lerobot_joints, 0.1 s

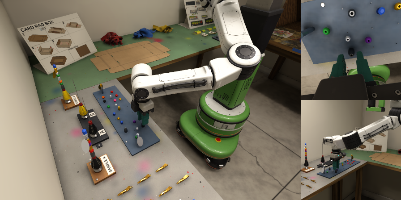R joints -66 69 102 93 -68 -80 -31, 762 109 875, 0 0 -100, 0 -100 0, 24. Torso joints 507. Base. Camera 1029 573 1447, -42 -63 -65, -84 55 0
{"j1.pos": -66.4, "j2.pos": 69.3, "j3.pos": 101.9, "j4.pos": 93.4, "j5.pos": -68.1, "j6.pos": -80.0, "j7.pos": -31.1, "grip.pos": 26, "t1.pos": 507.2, "forward.pos": 0.0, "left.pos": 0.0, "turn_left.pos": 0.0}

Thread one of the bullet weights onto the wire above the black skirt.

{"j1.pos": -66.3, "j2.pos": 68.6, "j3.pos": 102.3, "j4.pos": 92.7, "j5.pos": -67.5, "j6.pos": -79.5, "j7.pos": -30.8, "grip.pos": 26, "t1.pos": 507.2, "forward.pos": -0.1, "left.pos": 0.1, "turn_left.pos": 0.0}
